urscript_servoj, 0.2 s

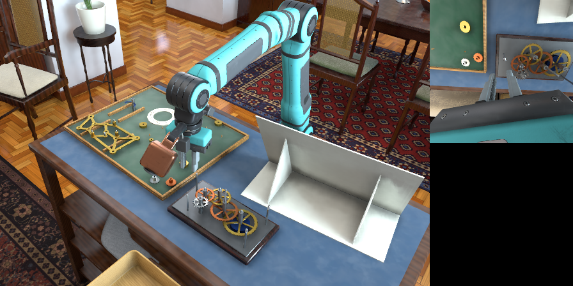R joints 2 13 84 0 82 -14, 797 -26 139, 1 0 -100, -20 98 0, 23. Base. Camera 1415 454 820, -66 -43 -61, -56 83 3
servoj([0.0366, 0.2333, 1.4582, 0.0024, 1.4399, -0.2379])
rq_move(201)
set_base([0.000, 0.000, 0.0000])

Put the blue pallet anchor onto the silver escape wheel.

servoj([0.1127, 0.1920, 1.5166, 0.0021, 1.4242, -0.0958])
set_base([0.000, 0.000, 0.0002])
